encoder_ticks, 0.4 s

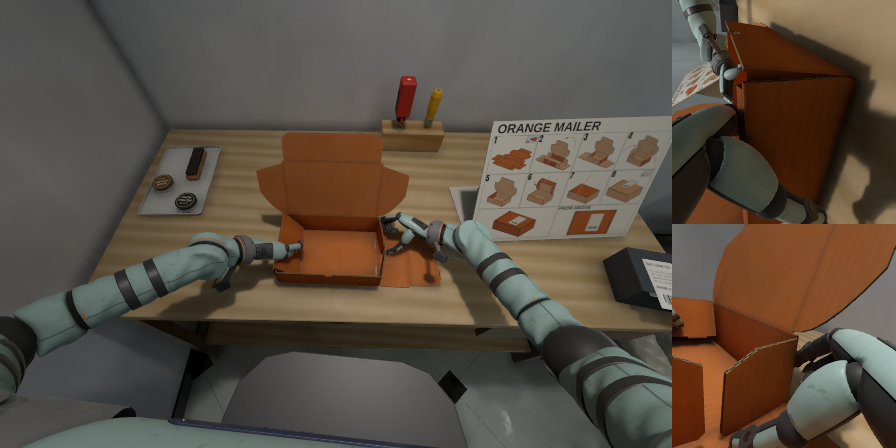R joints 30 24 -31 58 132 -56 -43, 488 -75 26, -15 72 -68, 76 53 39, 49, tips 20 -2 104, 13 83 105, 5 37 62. L joints 18 52 -47 106 55 -25 -50, 431 175 37, 64 -1 -77, -4 100 -5, 66, tips 13 -3 106, 17 -81 107, 4 -83 105. Torso joints 287. Base. Head 5 52. Camera 104 7 653, 55 5 -83, 9 -100 -1
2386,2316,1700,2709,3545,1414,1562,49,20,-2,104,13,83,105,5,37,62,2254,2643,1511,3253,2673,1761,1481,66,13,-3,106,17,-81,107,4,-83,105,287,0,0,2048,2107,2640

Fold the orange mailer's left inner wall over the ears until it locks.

2385,2298,1717,2680,3557,1392,1512,34,-12,0,99,16,74,107,5,36,63,2259,2657,1504,3252,2685,1772,1473,65,13,-2,106,17,-80,107,4,-83,106,287,0,0,2048,2105,2639
